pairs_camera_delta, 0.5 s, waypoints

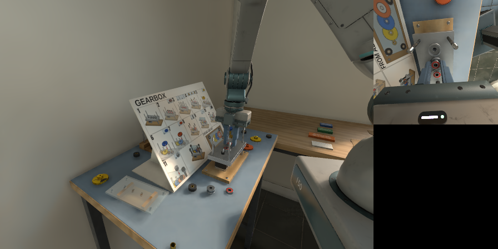R 159 63 635, -2 94 33, 82 20 -53, 21. Base. Camera 1231, -1 -93 -37

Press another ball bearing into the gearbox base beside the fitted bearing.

position x=+1 y=+1 z=+1 rotation rx=+0.5 ry=+0.1 rz=-0.3 grip=-21
